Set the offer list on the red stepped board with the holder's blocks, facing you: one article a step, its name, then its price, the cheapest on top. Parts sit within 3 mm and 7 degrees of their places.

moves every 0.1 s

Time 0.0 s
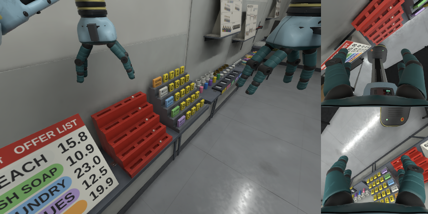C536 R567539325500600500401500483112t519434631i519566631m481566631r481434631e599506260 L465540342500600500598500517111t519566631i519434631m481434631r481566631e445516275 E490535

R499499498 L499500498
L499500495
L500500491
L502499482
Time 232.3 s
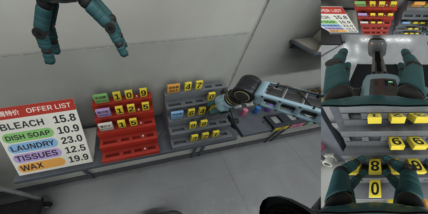C549 R565627354492592538402500480035t518474631i519526631m481527632r481473631e619560277 L467535315500600500598500521111t519566631i519434631m481434631r481566631e425495252 E489549

hold
hold
hold
R498498498
hold
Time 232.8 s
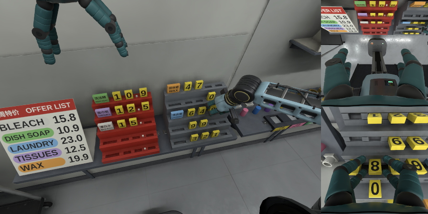C549 R565627354492592538402500480035t518474631i519526631m481527632r481473631e619560277 L467535315500600500598500521111t519566631i519434631m481434631r481566631e425495252 E489549

hold
R499499499
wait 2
Rm500493500r500507500
hold
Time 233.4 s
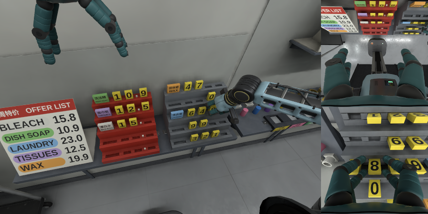C549 R565627354492592538402500480035t518474631i519526631m481524632r481476631e619560277 L467535315500600500598500521111t519566631i519434631m481434631r481566631e425495252 E489549

hold
Rm500495499r500505500
Rm500493498r500507499
Rm500490497r500510498
Rm500489496r500512496
Rm500488496r500513496
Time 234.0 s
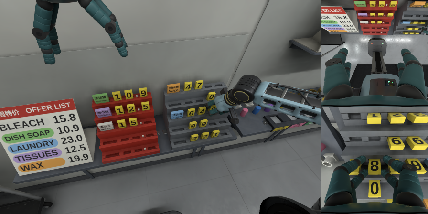C549 R565627354492592538402500480035t518474631i519526631m481522631r481478632e619560277 L467535315500600500598500521111t519566631i519434631m481434631r481566631e425495252 E489549

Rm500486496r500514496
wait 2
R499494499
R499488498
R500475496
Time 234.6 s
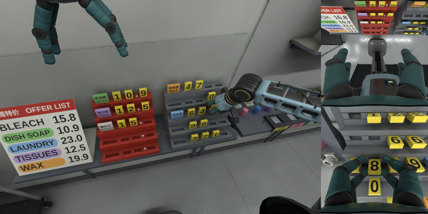C549 R565625354492592538402500480035t518474631i519526631m481522632r481478632e619560277 L467535315500600500598500521111t519566631i519434631m481434631r481566631e425495252 E489549

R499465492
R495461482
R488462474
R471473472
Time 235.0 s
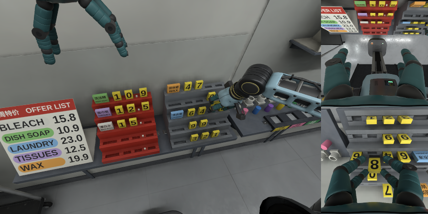C549 R564615350492592538402500480035t518474631i519526631m481522632r481478632e621557274 L467535315500600500598500521111t519566631i519434631m481434631r481566631e425495252 E489549

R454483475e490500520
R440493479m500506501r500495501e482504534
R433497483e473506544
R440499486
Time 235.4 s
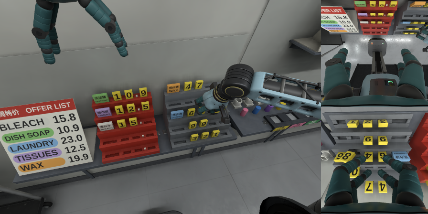C549 R548611343492592538402500480035t518474631i519526631m481515630r481485630e617558282 L467535316500600500598500521111t519566631i519434631m481434631r481566631e425495253 E489549

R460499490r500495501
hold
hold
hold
